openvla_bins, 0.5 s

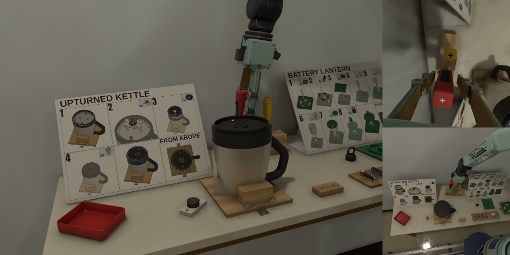R 177 -48 1075, -14 95 27, 14 28 -95, 75. Camera 1194, -7 -95 -29

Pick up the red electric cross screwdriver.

128 128 128 128 128 128 30
